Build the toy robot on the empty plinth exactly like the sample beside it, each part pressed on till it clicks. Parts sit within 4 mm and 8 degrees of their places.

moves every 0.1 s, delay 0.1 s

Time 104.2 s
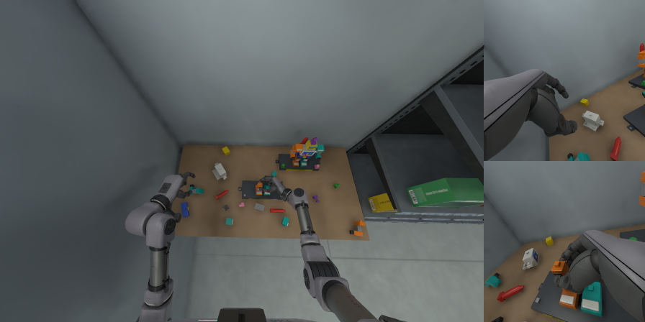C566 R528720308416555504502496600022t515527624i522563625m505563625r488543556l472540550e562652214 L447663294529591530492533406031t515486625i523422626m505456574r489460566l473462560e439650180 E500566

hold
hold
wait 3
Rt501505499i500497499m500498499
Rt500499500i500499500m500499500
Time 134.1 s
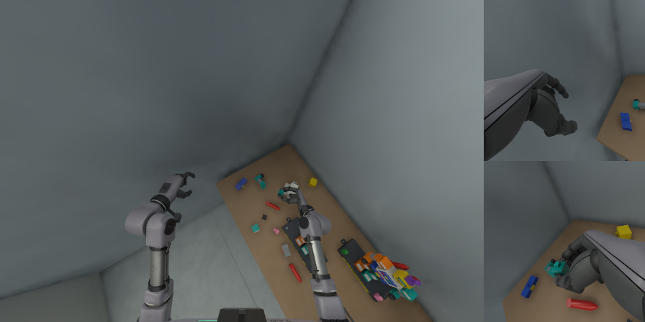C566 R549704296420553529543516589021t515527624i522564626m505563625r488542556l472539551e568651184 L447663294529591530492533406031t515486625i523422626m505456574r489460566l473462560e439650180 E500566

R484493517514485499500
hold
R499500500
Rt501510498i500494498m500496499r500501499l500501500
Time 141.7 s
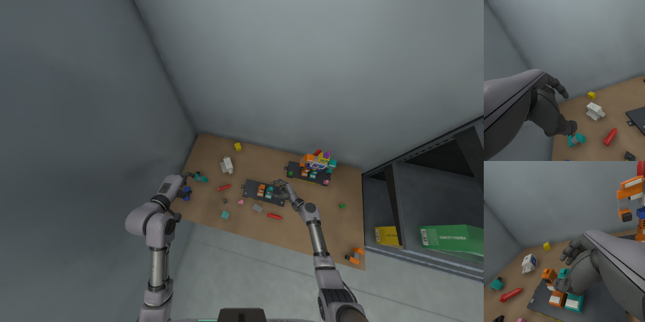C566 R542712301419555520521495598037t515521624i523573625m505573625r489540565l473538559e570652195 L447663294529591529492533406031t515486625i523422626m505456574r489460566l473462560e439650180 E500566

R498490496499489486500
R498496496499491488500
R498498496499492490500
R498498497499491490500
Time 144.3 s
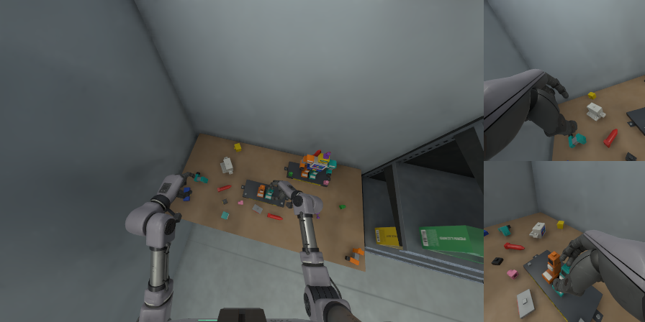C566 R541713296449586492482499598035t515520624i523573625m505568620r489540566l473538559e560653198 L447663294529591530492533406031t515486625i523422626m505456574r489460566l473462560e439650179 E500566

R501519486m500511509
R501514488496500500500m500512510
R501507491498500499500m500513510
R501502493499500500500m500513509
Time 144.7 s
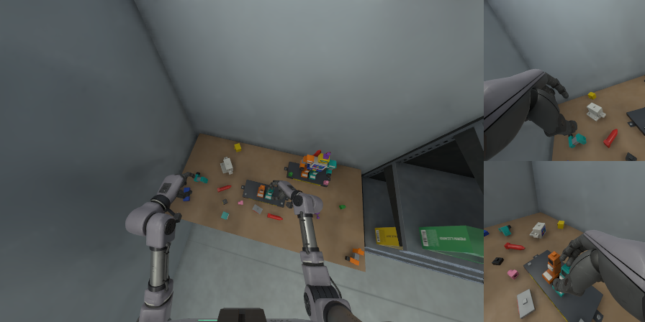C566 R541712296449586492482498598036t515520624i523573625m505570622r489540566l473538559e561653197 L447663294529591530492533406031t515486625i523422626m505456574r489460566l473462560e439650179 E500566

R500498497500500500500
R499495499
R498492500
Rm500499498
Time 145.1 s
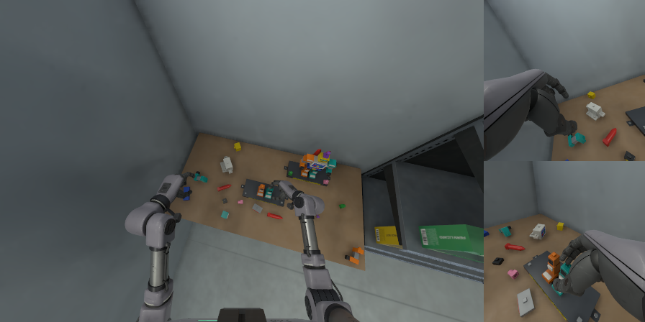C566 R541710295449586493482497598041t515520624i523573625m505581630r489540566l473538559e561653197 L447663294529591530492533406031t515486625i523422626m505456574r489460566l473462560e439650180 E500566

R501497500m500493496
Rm500493496
hold
hold
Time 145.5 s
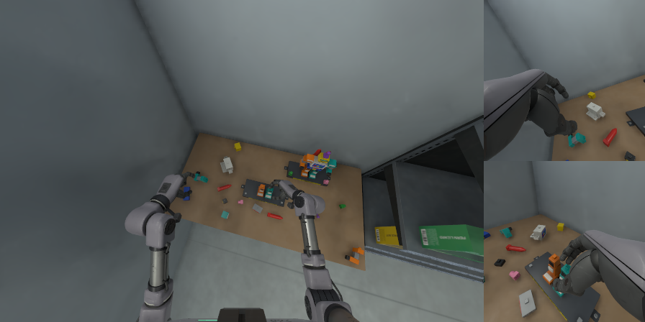C566 R541708296449586493482498598038t515520624i523573625m505574626r489540566l473538559e561653197 L447663294529591530492533406031t515486625i523422626m505456574r489460566l473462560e439650180 E500566

hold
hold
R509505516504493491500t500496500i500504500m500504499
R519510532507486481500t500493500i501508500m500507499
R525511542508483476500t500493500m500506500
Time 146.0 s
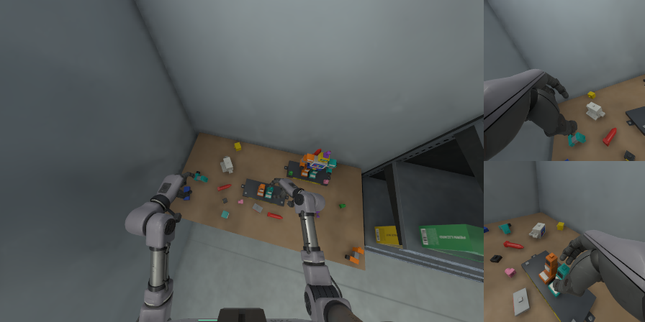C566 R545711302461592493473496596045t515517624i523577625m505577625r489540566l473538559e561653204 L447663294529591530492533406031t515486625i523422626m505456574r489460566l473462560e439650180 E500566

R525513540508482476500
R524514538508482476500
R523512536508483477500
R514506523506490485500
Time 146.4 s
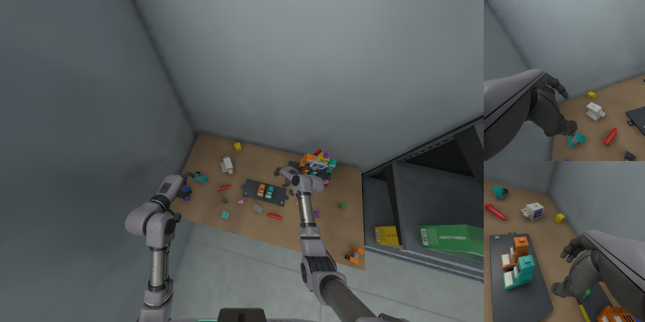C566 R557716318495600498448499586053t515513624i524581625m505580625r489540566l473538559e560651222 L447663294529591530492533406031t515486625i523422626m505456574r489460566l473462560e439650180 E500566

R505503507
hold
R500500500500500500500
hold
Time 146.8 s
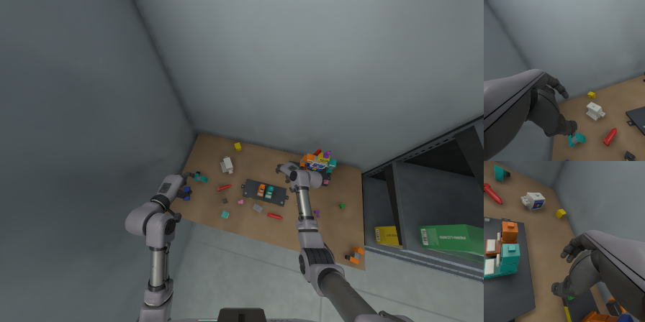C566 R558717320500600500445500584053t515513624i524581625m505580625r489540566l473538559e560650224 L447663294529591530492533406031t515486625i523422626m505456574r489460566l473462560e439650180 E500566

hold
B500500505
B500500513
B500500523
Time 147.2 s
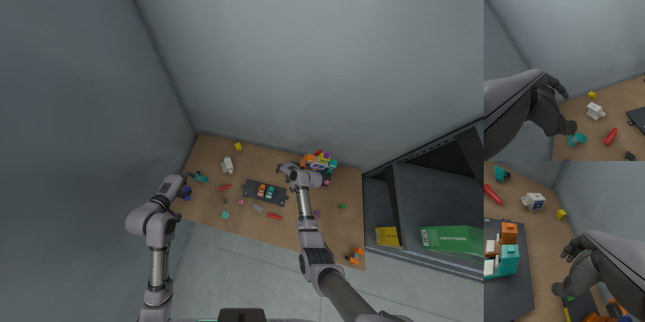C566 R558717320500600500445500584053t515513624i524581625m505580625r489540566l473538559e560650224 L447663294529591530492533406031t515486625i523422626m505456574r489460566l473462560e439650180 E500566

B500500532
B500500542
B500500550
B500500558
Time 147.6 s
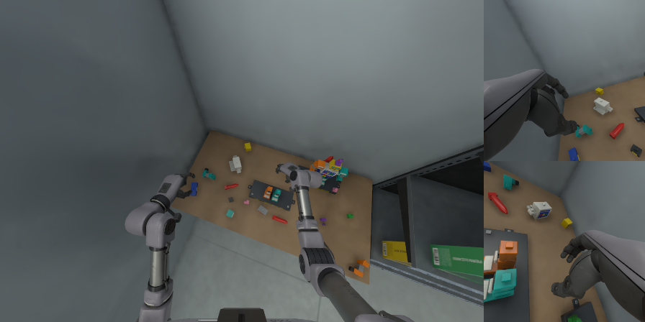C566 R558717320500600500445500584053t515513624i524581625m505580625r489540566l473538559e560650224 L447663294529591530492533406031t515486625i523422626m505456574r489460566l473462560e439650180 E500566

B500500565
B500499572
B500499577
B500500580
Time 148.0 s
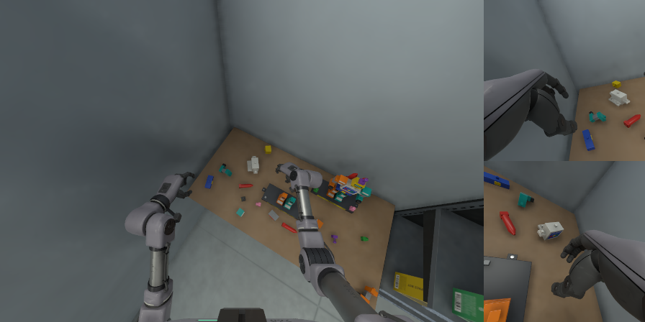C566 R558717320500600500445500584053t515513624i524581625m505580625r489540566l473538559e560650224 L447663294529591530492533406031t515486625i523422626m505456574r489460566l473462560e439650180 E500566

B500500583
B500500584
B500500585
B500500585
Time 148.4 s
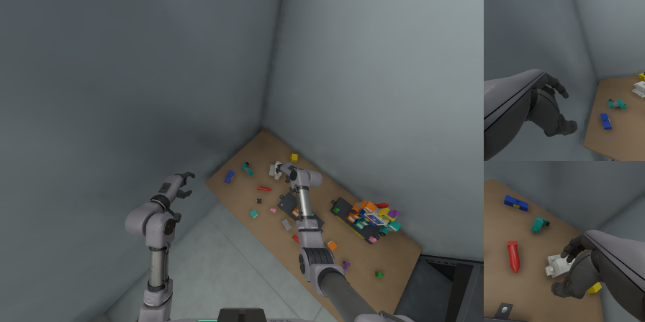C566 R558717320500600500445500584053t515513624i524581625m505580625r489540566l473538559e560650224 L447663294529591530492533406031t515486625i523422626m505456574r489460566l473462560e439650180 E500566

B500499584
B500499580
B500500577
B501500571
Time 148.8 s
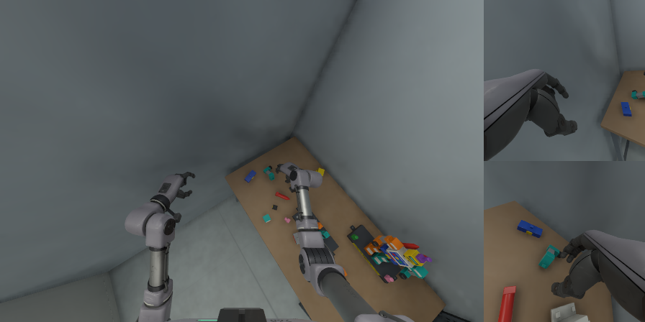C566 R558717320500600500445500584053t515513624i524581625m505580625r489540566l473538559e560650224 L447663294529591530492533406031t515486625i523422626m505456574r489460566l473462560e439650180 E500566

B501500565
B500500558
B500500552
B500500544
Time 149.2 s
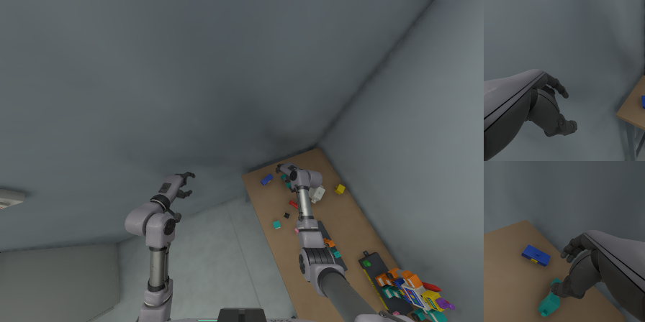C566 R558717320500600500445500584053t515513624i524581625m505580625r489540566l473538559e560650224 L447663294529591530492533406031t515486625i523422626m505456574r489460566l473462560e439650180 E500566

B500500534
R501500500 B500500525
B500500516
hold
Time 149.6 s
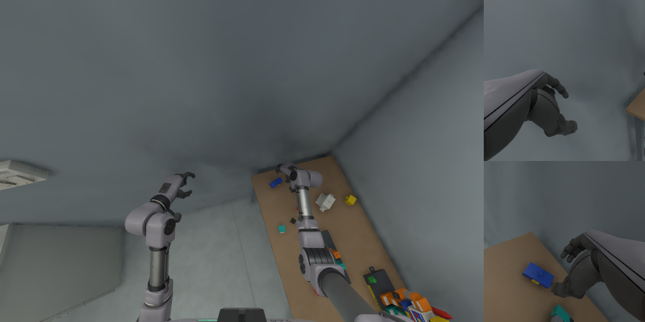C566 R558717320500600500445500584053t515513624i524581625m505580625r489540566l473538559e560650224 L447663294529591530492533406031t515486625i523422626m505456574r489460566l473462560e439650180 E500566

hold
R501503500 B500500500
R502519499
R503534498500501500500
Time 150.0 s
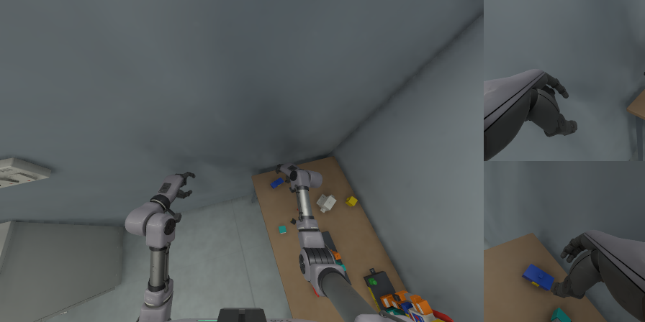C566 R559720320500600500445500584053t515513624i524581625m505580625r489540566l473538559e560650225 L447663294529591530492533406031t515486625i523422626m505456574r489460566l473462560e439650180 E500566

R502534498
R501522499
R500510500
hold
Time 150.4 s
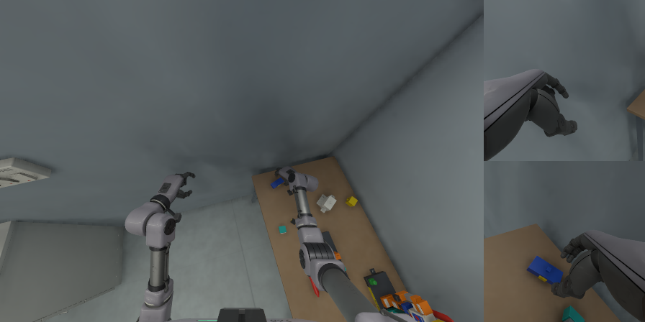C566 R559730319500600500446500584053t515513624i524581625m505580625r489540566l473538559e560649228 L447663294529591530492533406031t515486625i523422626m505456574r489460566l473462560e439650180 E500566

hold
hold
R500500500
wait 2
R494512496
R488524492t500503500i500498500m500498500
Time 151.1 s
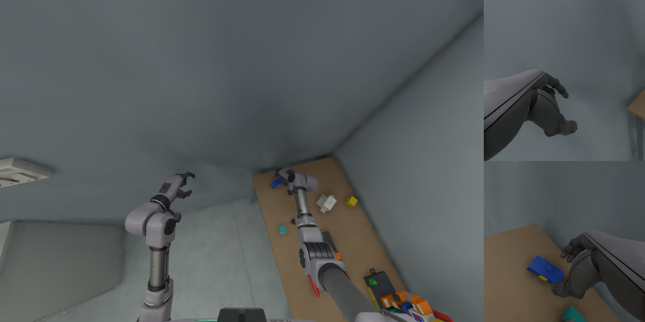C566 R559732319500600500446500584053t515513624i524581625m505580625r489540566l473538559e560649229 L447663294529591530492533406031t515486625i523422626m505456574r489460566l473462560e439650180 E500566

R488528492t500506500i500495500m500495500
R495521497501500500500m500495500
R500511500t500505500i500495500m500495500
Rt500504500i500496500m500495500
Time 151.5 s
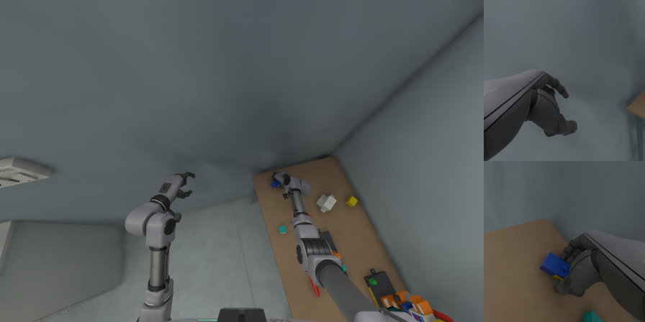C566 R556740317500600501446500584043t515518624i523577625m505576625r489540566l473538559e558648231 L447663294529591530492533406031t515486625i523422626m505456574r489460566l473462560e439650180 E500566

Ri500496500m500495500
Rt500503500i500496500m500495500
Rt500504500i500496500m500495500
Rt500499500i500496500m500500499
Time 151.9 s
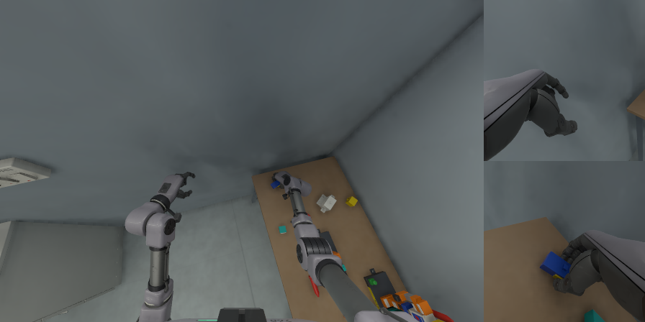C566 R556741317500600501446500584035t515521624i523571625m505570626r489540566l473538559e558648232 L447663294529591530492533406031t515486625i523422626m505456574r489460566l473462560e439650180 E500566

Ri500496500m500501500
R500498500t500506499i500499500m500497499
R500488500t501513498i500498500m500494499r500500498l500500498
R503477497500503500500t502517497i500496499m500492498r500500497
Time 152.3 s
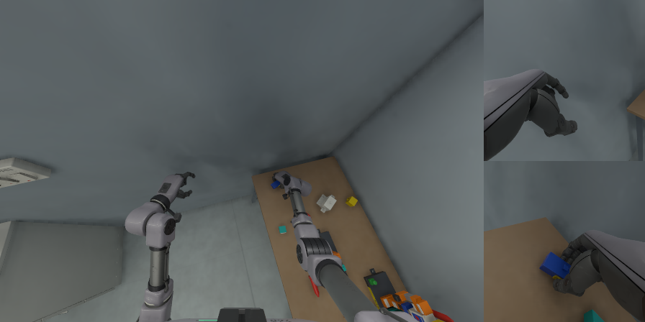C566 R556739317500600501446499584033t515521624i523570625m505570625r489540565l473538559e558649230 L447663294529591530492533406031t515486625i523422626m505456574r489460566l473462560e439650180 E500566

R513471487500513500500i500494498l500500497
R523470477499523500500i499492498m500491497r500500497
R530472470499529500500t501514497r500500497l500500498
R532474469500531500500l500500498
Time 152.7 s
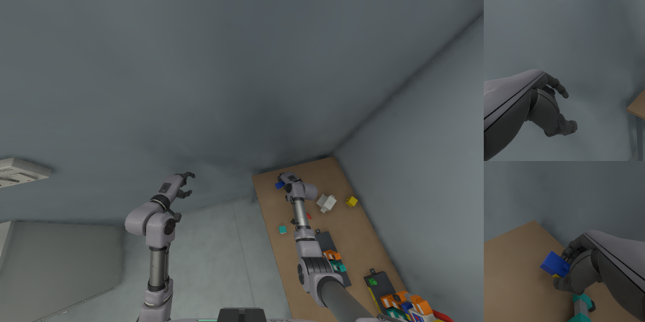C566 R564727309500600500471500596032t515522624i523570625m505569625r489540561l473538556e559653212 L447663294529591529492533406031t515486625i523422626m505456574r489460566l473462560e439650180 E500566

R533476469500532500500r500501497l500500498
R533476468500533500500
R532477469500533500500i500493499r500501497l500501498
R532477469500533500500
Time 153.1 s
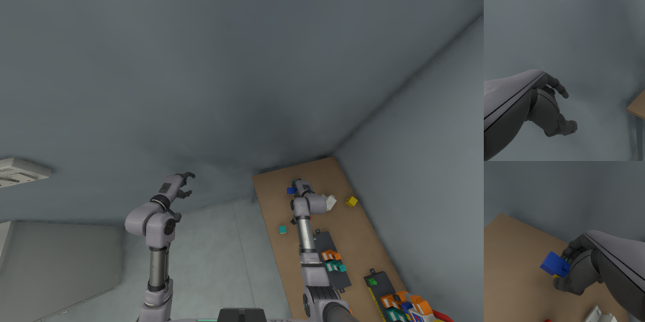C566 R577717296500600500517500599032t515522624i523570625m505569625r488541558l473538553e560653194 L447663294529591529492533406031t515486625i523422626m505456574r489460566l473462560e439650180 E500566

R533477470500532499500
R534476469500532499500r500501499l500501499
R532477469499532500500
R531478470499531500500
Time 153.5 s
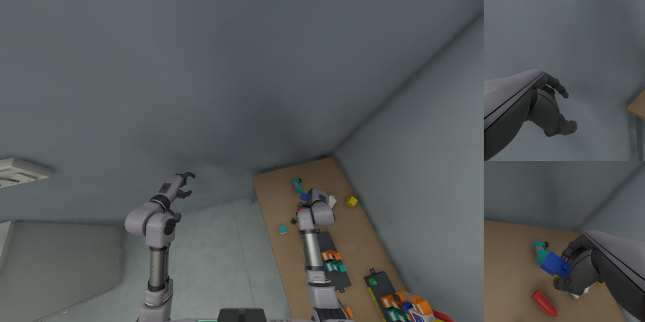C566 R590707283499600500558500581032t515522624i523570625m505569625r488542556l472539552e565651183 L447663294529591529492533406031t515486625i523422626m505456574r489460566l473462560e439650180 E500566

R520487482500519499500
R508495493500508499500
hold
hold
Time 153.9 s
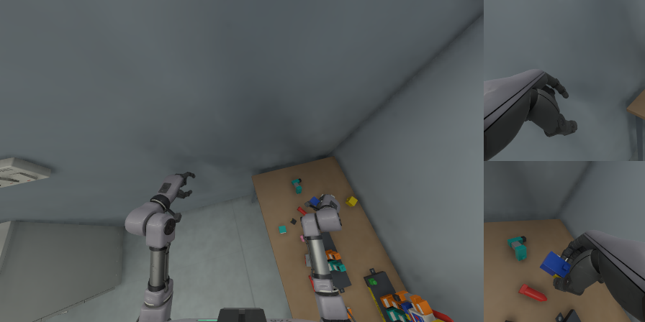C566 R595703279500600500572500570032t515522624i523570625m505569625r488542556l472540552e567650180 L447663294529591530492533406031t515486625i523422626m505456574r489460566l473462560e439650180 E500566

B500500499
B499501492
B498503480
B497505464
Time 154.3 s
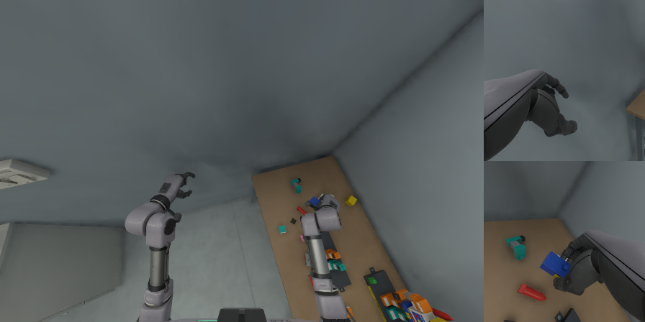C566 R595703279500600500572500570032t515522624i523570625m505569625r488542556l472540552e567650181 L447663294529591530492533406031t515486625i523422626m505456574r489460566l473462560e439650179 E500566

B497507450
B496508439
B495509431
B495510426
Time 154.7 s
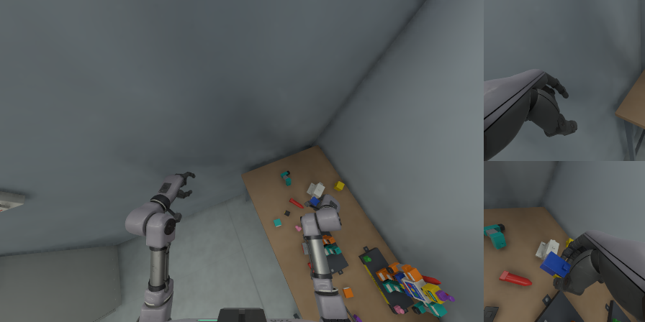C566 R595703279500600500572500570032t515522624i523570625m505569625r488542556l472540552e567650180 L447663294529591529492533406031t515486625i523422626m505456574r489460566l473462560e439650180 E500566

B495511424
B495511426
Rt500515497m500492498l500501499 B495510431
B495508440
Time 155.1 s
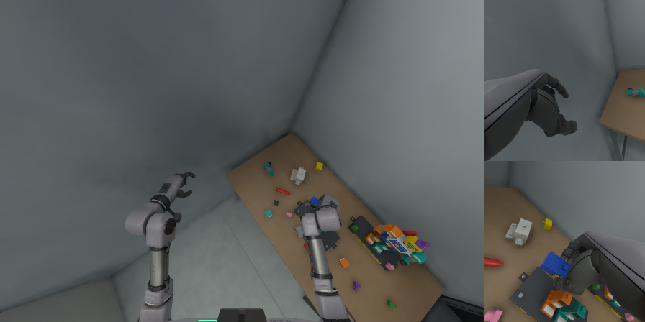C566 R595703278500600500572500570032t515522624i523570625m505569625r488542556l472540551e567650180 L447663294528591529492533406031t515486625i523422626m505456574r489460566l473462560e439650180 E500566

B496506452
B497504464
B499503479
hold
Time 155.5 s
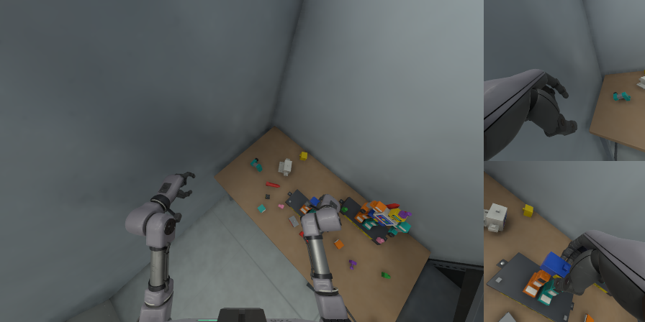C566 R595703278500600500572500570032t514522624i522570625m505569626r488542556l472540551e567650180 L447663294529591529492533406031t515486625i523422626m505456574r489460566l473462560e439650180 E500566

hold
hold
hold
hold
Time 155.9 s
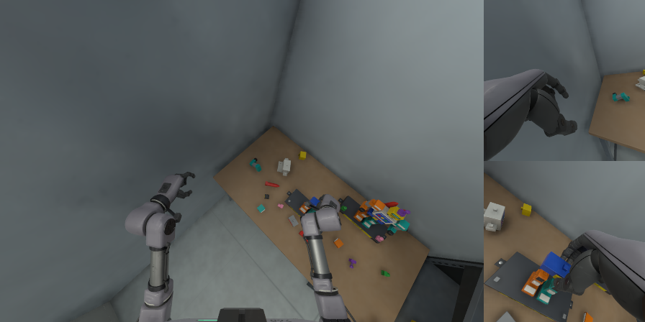C566 R595703279500600500572500570032t514522624i522570625m505569626r488542556l472540551e567650180 L447663294529591530492533406031t515486625i523422626m505456574r489460566l473462560e439650180 E500566

R502508498500501500500
R503516495
R503517495500501500500
R501511498
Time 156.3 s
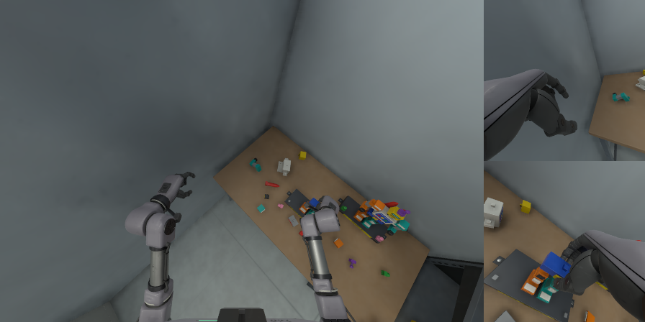C566 R596708277500600500572500569032t514522624i522570625m505569626r488542556l472540551e567650180 L447663294529591529492533406031t515486625i523422626m505456574r489460566l473462560e439650180 E500566

hold
R500502500
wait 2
Rt502515497m500491497
hold
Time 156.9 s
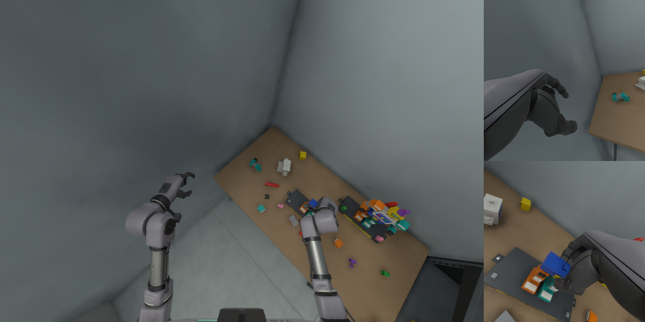C566 R596710277500600500572500569032t514522624i522570625m505569626r488542556l472540551e567650180 L447663294529591530492533406031t515486625i523422626m505456574r489460566l473462560e439650180 E500566

hold
hold
hold
R500502500
R500503500499499499500
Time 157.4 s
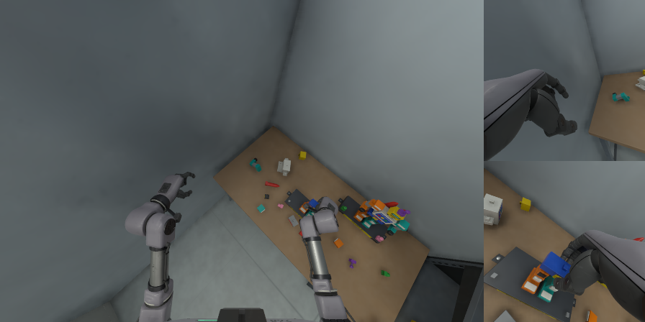C566 R596710277500600500572500569032t515522624i522570625m505569625r488542556l472540551e567650180 L447663294529591530492533406031t515486625i523422626m505456574r489460566l473462560e439650180 E500566

R500503500
R500503500500499500500
R500504500
R500504499
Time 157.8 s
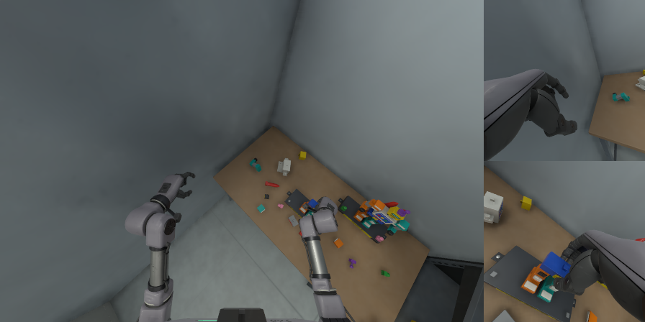C566 R596711277501600499572500570032t515522624i522570625m505569625r488542556l472540551e567650180 L447663294529591530492533406031t515486625i523422626m505456574r489460566l473462560e439650180 E500566

R500504500
R500504500
R500503500
hold
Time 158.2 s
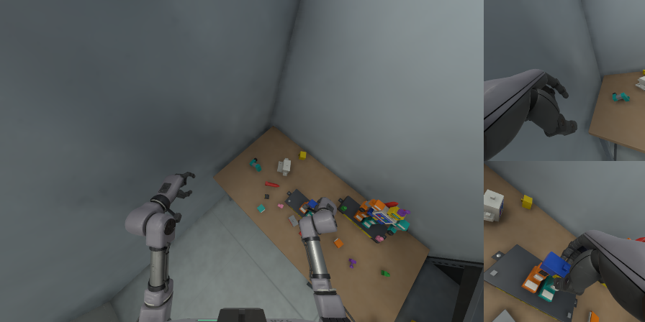C566 R596713277501600499572500570032t515522624i522570625m505569625r488542556l472540551e567650180 L447663294529591530492533406031t515486625i523422626m505456574r489460566l473462560e439650180 E500566

R500501500
hold
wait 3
Rt501508499i500497499m500496499
Rt501500500i500499500m500499500
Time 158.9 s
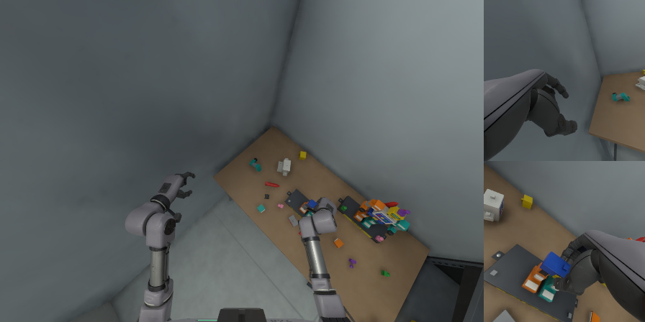C566 R596713277500600500572500570032t515522624i522570625m505569625r488542556l472540551e567650180 L447663294529591530492533406031t515486625i523422626m505456574r489460566l473462560e439650180 E500566

Rt500499500i500501500m500501500
Ri500501500
Rt499500500i500501500m500501500
Rt500499500i500501500m500501500
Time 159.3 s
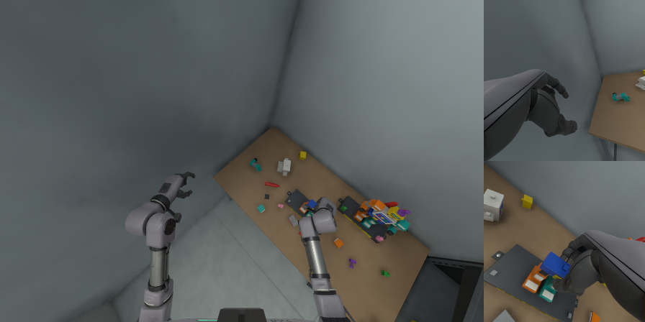C566 R596713277500600500572500570036t515520625i523571626m505571626r488542556l472540551e567650180 L447663294529591530492533406031t515486625i523422626m505456574r489460566l473462560e439650180 E500566

Rt500496500i500505500m500506500
Rr500498505l500499504
Rt500498500r500498506
Rr500498506l500499504
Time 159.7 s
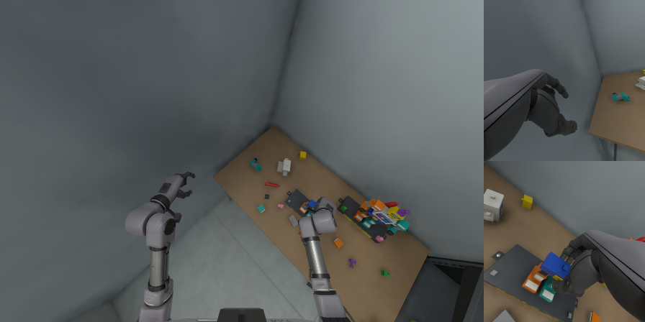C566 R596713277500600500572500570044t515517625i523576626m505576626r489541560l472540554e567650180 L447663294529591530492533406031t515486625i523422626m505456574r489460566l473462560e439650180 E500566

R499495500t500499500i500502500m500502500r500499505l500499504
R498487499t500498500i500503500m500502500l500499504
R494481497l500499503
R488481493r500500501l500499502
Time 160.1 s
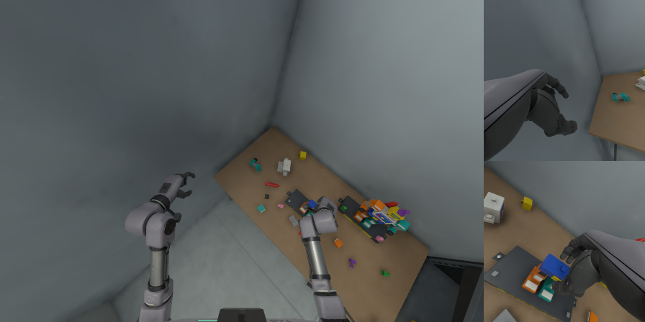C566 R596710277501600500572500570048t515515625i523578626m505578626r489540565l473538558e567650180 L447663294529591530492533406031t515486625i523422626m505456574r489460566l473462560e439650180 E500566

R483485491
R483491491
R489496495
R495499498
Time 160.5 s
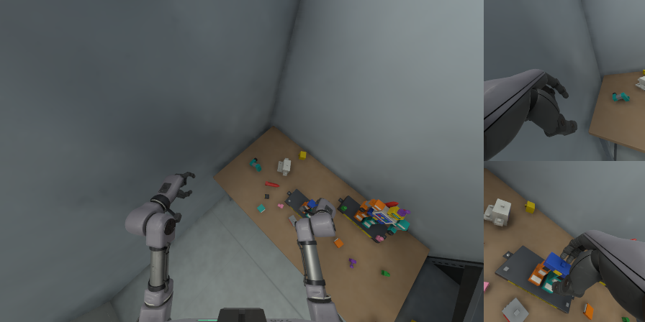C566 R589704273501600500572500570049t515515625i523579626m505578626r489540566l473538559e559649176 L447663294529591530492533406031t515486625i523422626m505456574r489460566l473462560e439650180 E500566

hold
hold
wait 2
R501504500
R501508499
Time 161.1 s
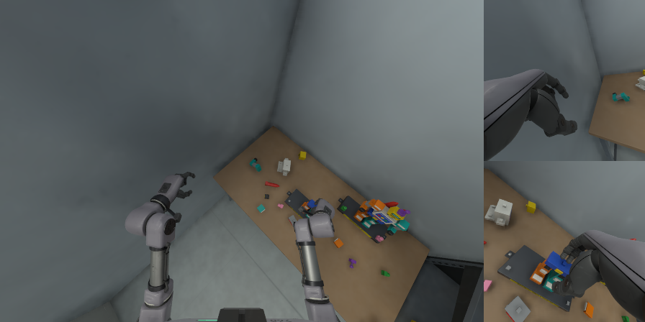C566 R589705273500600500572500570049t515515625i523579626m505578626r489540566l473538559e559649176 L447663294529591530492533406031t515486625i523422626m505456574r489460566l473462560e439650180 E500566

R500510498499500500500
R500510498499500501500
R500509499499500502500
R499511497498500502500
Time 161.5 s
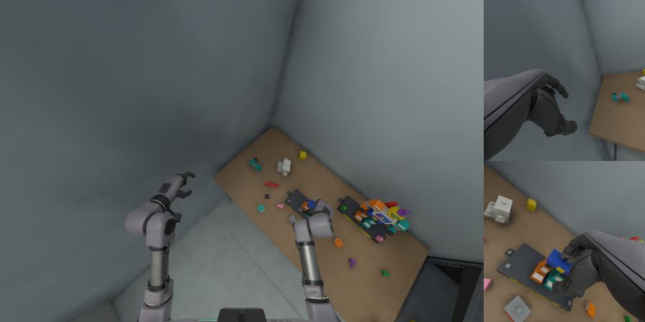C566 R589708273500600499572501570048t515515625i523579626m505576624r489540566l473538559e560649176 L447663294529591530492533406031t515486625i523422626m505456574r489460566l473462560e439650180 E500566

R498514495497500503500m500503502
R497516493496501504500m500504503
R497518492496501504500m500505504
R496519491496500504500m500507505
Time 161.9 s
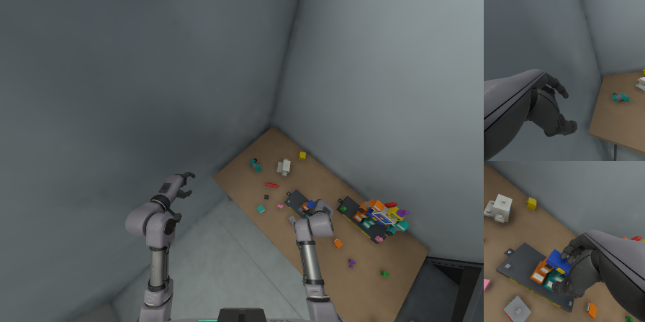C566 R590709273499600498572502570047t515515625i523579626m505574621r489540566l473538559e560649176 L447663294529591530492533406031t515486625i523422626m505456574r489460566l473462560e439650180 E500566

R495519490496500504500m500508507
Rm500510508
R495513491497501502500m500511509
R495506493499501501500m500513509
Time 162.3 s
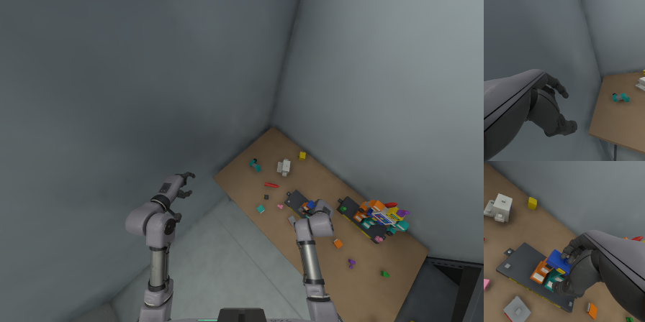C566 R590708273500600498571501570047t515515625i523579626m505574622r489540566l473538559e560649176 L447663294529591530492533406031t515486625i523422626m505456574r489460566l473462560e439650179 E500566

R496501495500500500500m500513508
R497496498500500500500m500512506
R499493501
R500492502
